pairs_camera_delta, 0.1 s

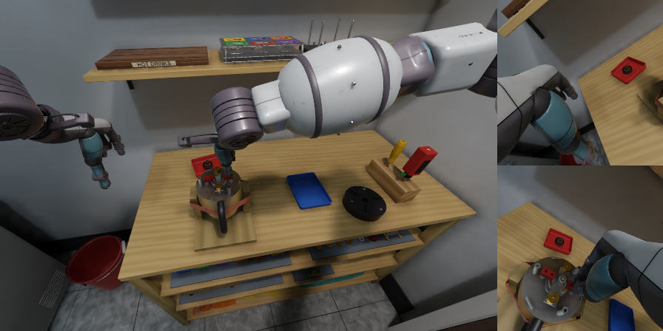R -62 9 569, 0 74 67, -16 -66 73, 0, tips 22 48 154, 25 65 155, 9 54 88. L -357 -3 504, 0 74 67, 18 66 -73, 72, tips 22 5 153, 21 -120 154, 8 -54 93. Base. Head -10 42. Camera 615, 0 -74 -67

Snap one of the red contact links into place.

R: position x=+1 y=+5 z=+6 rotation rx=+0.5 ry=+0.0 rz=+0.0 grip=+1 thumb thumb_x=+1 thumb_y=+3 thumb_z=-1 index index_x=+0 index_y=-3 index_z=-1 middle middle_x=+0 middle_y=+0 middle_z=-1 | L: position x=+0 y=+0 z=+0 grip=-1 thumb thumb_x=+0 thumb_y=+0 thumb_z=+0 middle middle_x=+0 middle_y=+0 middle_z=+0 | base forward=+0 left=+0 turn_left=+0.0 | head pan=-0.2 tilt=+0.0
